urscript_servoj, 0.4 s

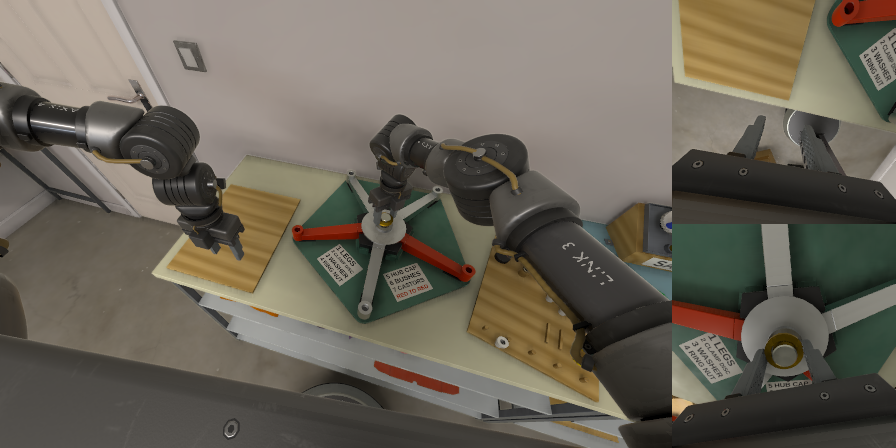R joints 85 -12 -124 32 -67 24 103, 642 -54 106, 0 0 -100, 61 -79 0, 49. L joints 104 48 -116 131 -73 -3 -16, 399 310 203, 0 0 -100, -12 -99 0, 51. Torso joints 843. Base. Head 9 52. Camera 124 13 712, 61 10 -79, 16 -99 0
servoj([1.4781, -0.2080, -2.1617, 0.5617, -1.1632, 0.4184, 1.8029]) # right
rq_move(140) # right
servoj([1.8118, 0.8369, -2.0182, 2.2829, -1.2698, -0.0467, -0.2846]) # left
rq_move(137) # left
set_torso([0.843])
set_base([0.000, 0.000, 0.0000])
set_head([0.1606, 0.9066])

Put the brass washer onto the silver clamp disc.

servoj([1.4304, -0.2455, -2.2233, 0.4737, -1.1273, 0.4642, 1.7898]) # right
rq_move(165) # right
servoj([1.8112, 0.8375, -2.0185, 2.2804, -1.2692, -0.0462, -0.2876]) # left
set_base([0.000, 0.000, 0.0001])
